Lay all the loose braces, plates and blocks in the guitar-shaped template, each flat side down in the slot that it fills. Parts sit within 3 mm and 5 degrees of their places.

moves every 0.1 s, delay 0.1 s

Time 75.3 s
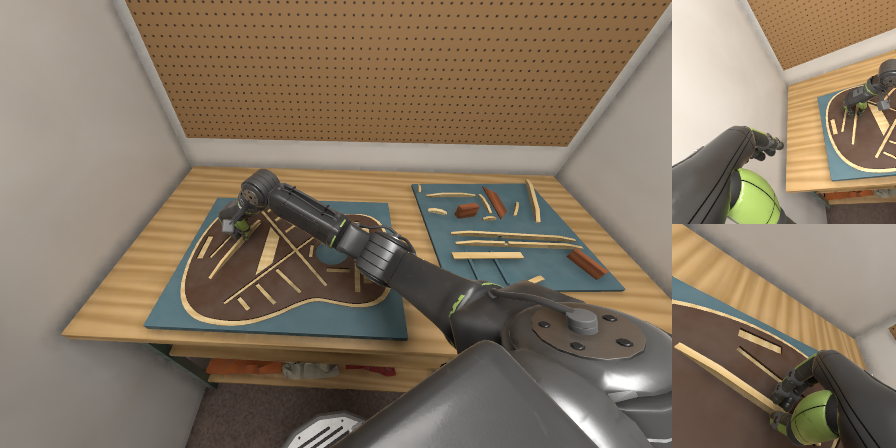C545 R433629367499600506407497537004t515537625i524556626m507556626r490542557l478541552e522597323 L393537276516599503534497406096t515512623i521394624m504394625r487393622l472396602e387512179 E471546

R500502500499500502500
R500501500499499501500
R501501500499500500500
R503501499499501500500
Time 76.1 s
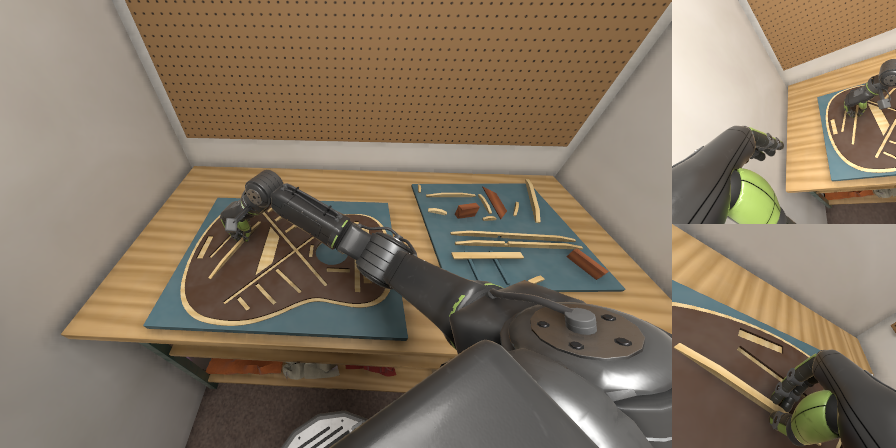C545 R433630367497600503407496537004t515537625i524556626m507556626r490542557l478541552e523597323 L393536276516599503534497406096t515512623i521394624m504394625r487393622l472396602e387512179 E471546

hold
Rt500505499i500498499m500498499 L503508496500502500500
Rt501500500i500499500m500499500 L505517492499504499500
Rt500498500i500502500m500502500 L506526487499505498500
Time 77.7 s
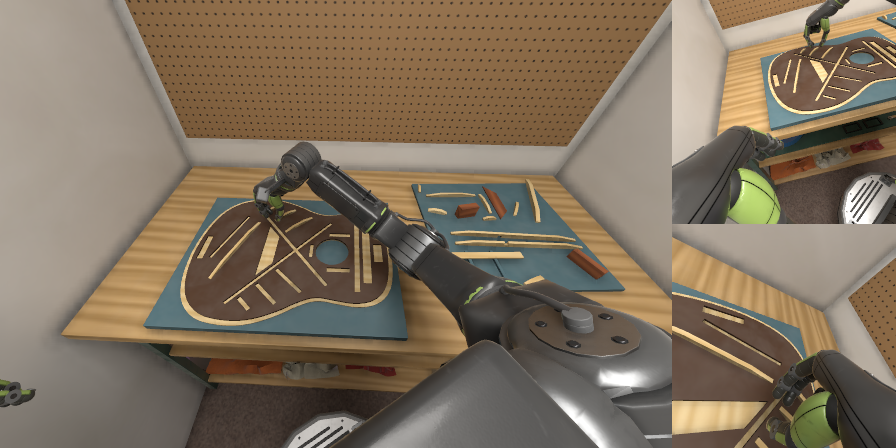C545 R458616376497600503416496554019t515530624i524564626m507564625r490540565l479540558e539596327 L402595251540591490511485402096t515512623i521394624m504394625r487393622l472396602e390590172 E471546

R553501517500510499500 L505550483497494492500
R552501517499510499500l500500501 L506549483497492492500
R552500516499511499500 L508549484497491493500
R552501517500511499500 L512549485497489495500
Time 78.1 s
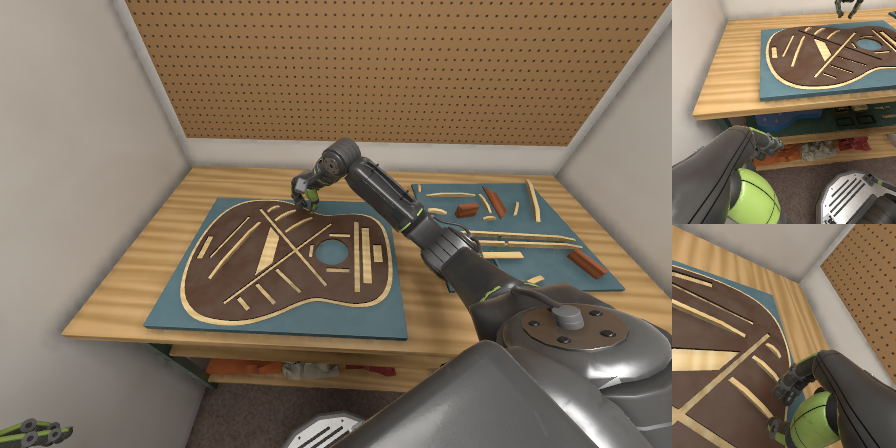C546 R480617379498600502425497566019t515530624i524564626m507564625r490540566l478540559e555598321 L404617239553585492519479404096t515512623i521394624m504394625r487393622l472396602e407605161 E471546

R552501517500511500500l501499500 L515548486497488496500
R552501517499510500500 L519546486498488498500
R552500517499510499500 L523545487499488501500
R552500517500511499500 L528542488499488503500
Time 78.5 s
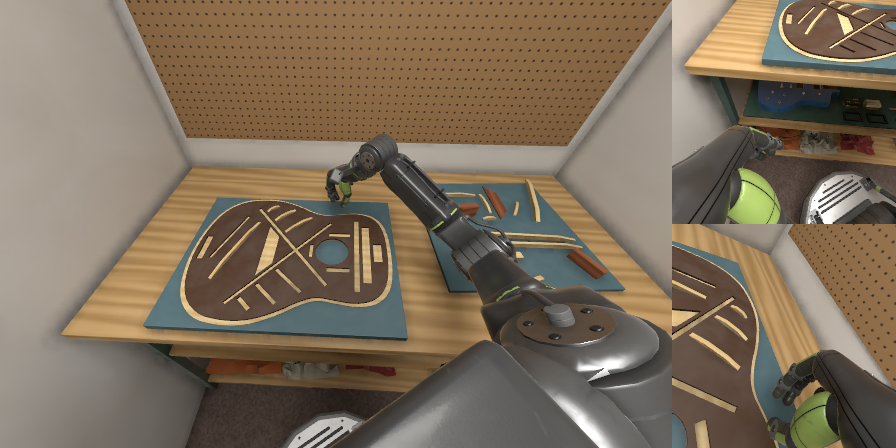C546 R506617388499600502438498579019t515530624i524564626m507564625r490540566l479539559e572596318 L412639233558582501536475410096t515512623i521394624m504394625r487393622l472396602e435612152 E471546

R552500517500511500500 L531540488499489505500
R552501517500510500500 L534538489500491508500e564487488
R552501517500510499500 L536536491500492510500e554475482
R551501517500511499500 L533530492500493511500e540470481
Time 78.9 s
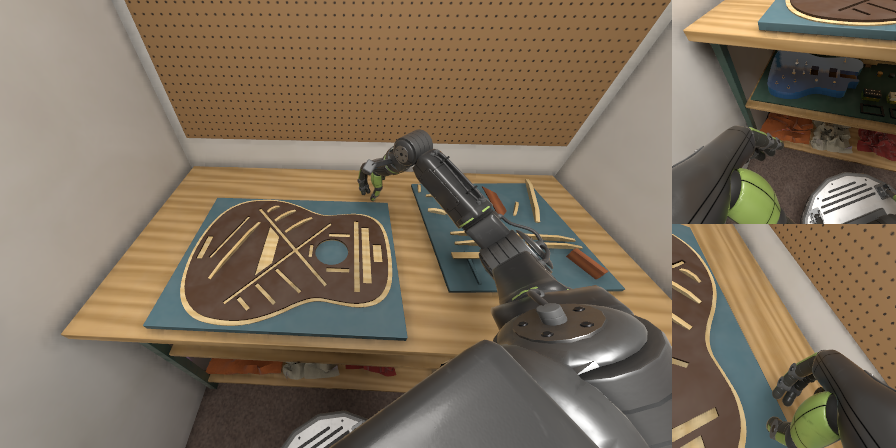C546 R526617394499600502450498587019t515530624i524564626m507564625r490540566l479539559e580594315 L424654230550586508550478416096t515512623i521394624m504394625r487393622l472396602e456610148 E471546

R551500518500511500500 L529524493500495510500e530472484
R551500517499511500500 L522518495501497507500e518478489
R551500517500511499500 L514512497501498505500e509485492
R551500518500511499500 L506507498e503493496
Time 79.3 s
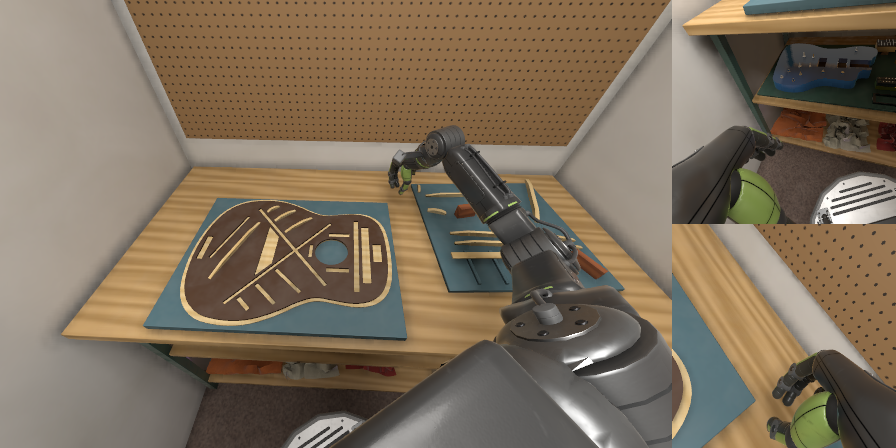C546 R548617402499600501465499594019t515530624i524564626m507564625r490540566l479539559e587590313 L435663228538592511558486420096t515512623i521394624m504394625r487393622l472396602e469598141 E471546

R550501518500511500500 Le501498499
R551500518500510500500 L500501500
R551501517500510499500
R551501517500511499500
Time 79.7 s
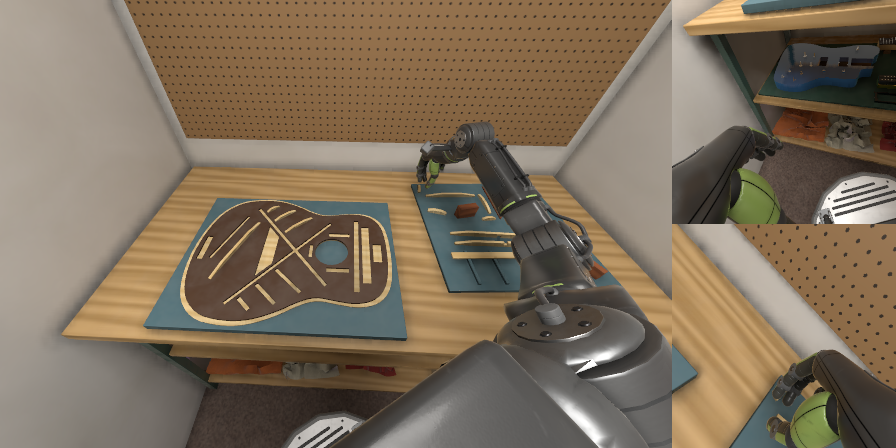C546 R571618410499600500480500598019t515530624i524564626m507564625r490540566l479539559e590586313 L436664228537592512559487420096t515512623i521394624m504394625r487393622l472396602e470596140 E471546

R550503517500511499500
R544508515501510500500
R535514512501508499500
R520516507500504499500
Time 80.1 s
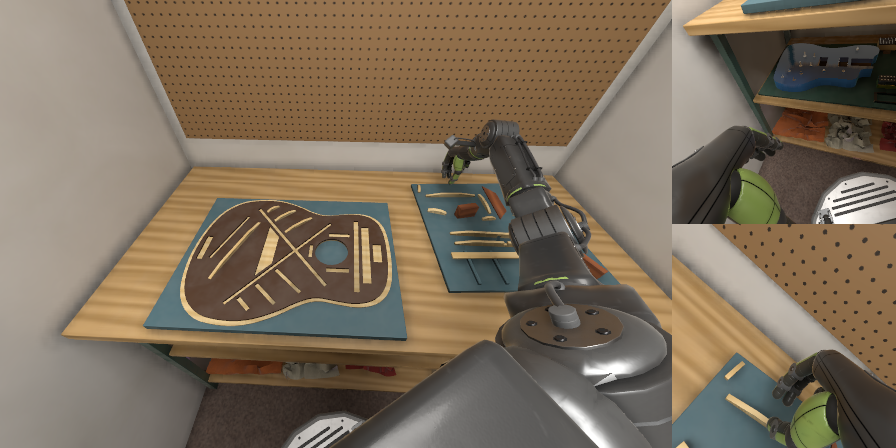C546 R591620416499600500495500600019t515530624i524564626m507564625r490540566l479539559e587581317 L436664228537592512559487420096t515512623i521394624m504394625r487393622l472396602e470596140 E471546

R507515503
R501510501
hold
hold
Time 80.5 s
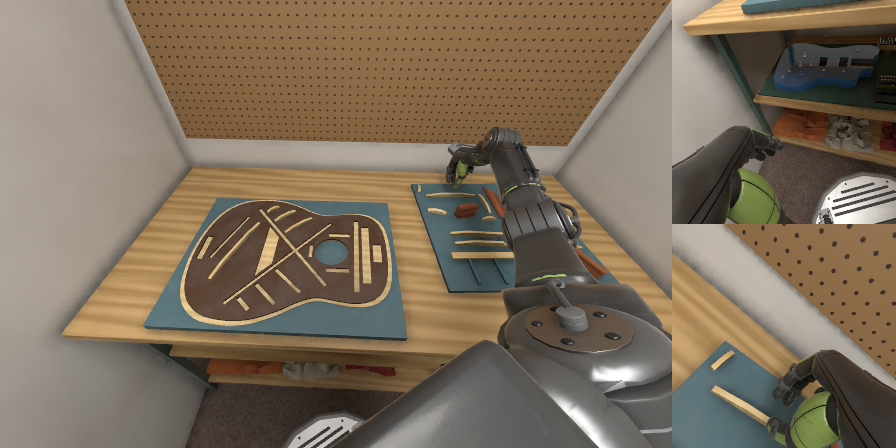C546 R595625418499600500497500600019t515530624i524564626m507564625r490540566l479539559e585579320 L436664228537592512559487420096t515512623i521394624m504394625r487393622l472396602e470596140 E471546

R499500500
hold
hold
R498500500
R497500500 L499502499
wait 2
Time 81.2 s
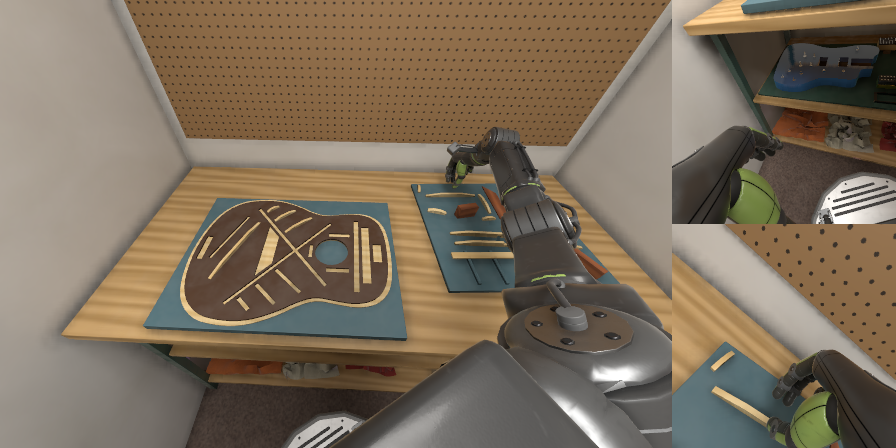C546 R595625418500600500497500600019t515530624i524564626m507564625r490540566l479539559e584580320 L436664227537592512559487420096t515512623i521394624m504394625r487393622l472396602e470596140 E471546

hold
R495505500500501500500 L499501500
R490510499
R489514499500501500500
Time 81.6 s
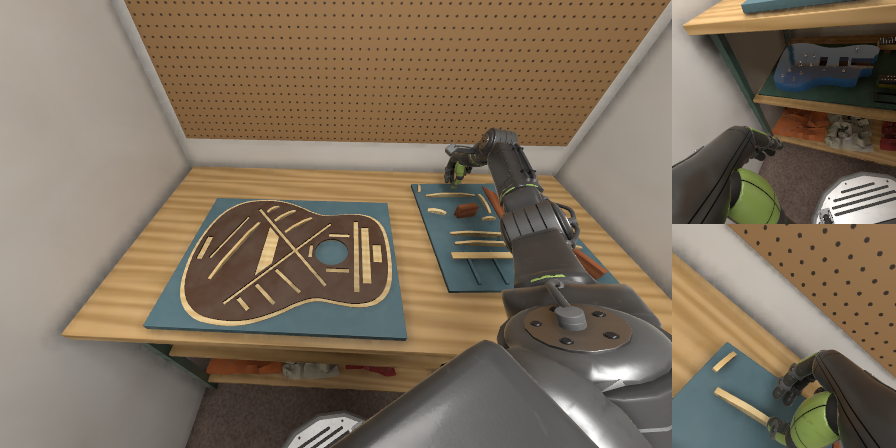C546 R593627418500600500498500600019t515530624i524564626m507564625r490540566l479539559e584580320 L436664228537592512559487420096t515512623i521394624m504394625r487393622l472396602e470596140 E471546

R491515499
R494515499
R498514500
R500512500
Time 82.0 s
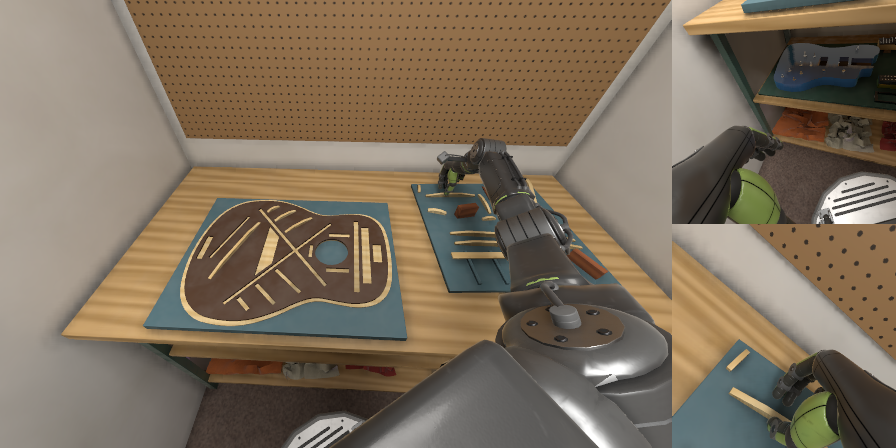C546 R590633418500600500499500600019t515530624i524564626m507564625r490540566l479539559e583583319 L436664227537592512559487420096t515512623i521394624m504394625r487393622l472396602e470596140 E471546

R499509500
hold
R499502499500501499500
hold
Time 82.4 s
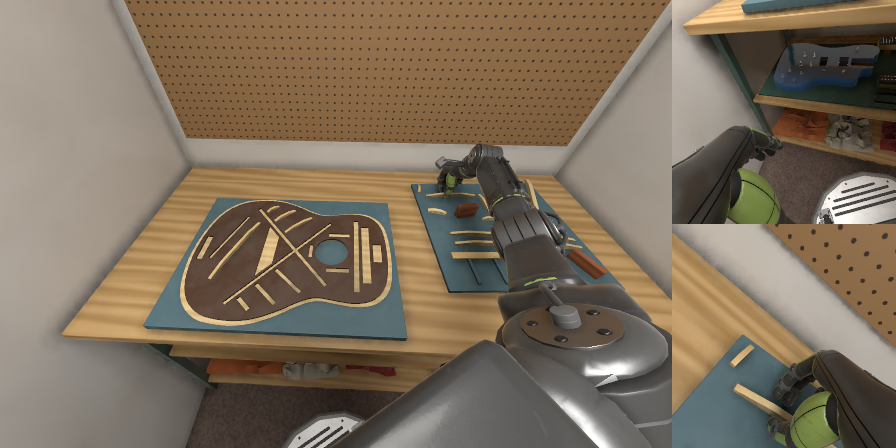C546 R590636418500600500499500600019t515530624i524564626m507564625r490540566l479539559e582584319 L436664227537592512559487420096t515512623i521394624m504394625r487393622l472396602e470596140 E471546

hold
Rt500504500i500494500m500495500
R500500500
Rt500504500i500494500m500495500
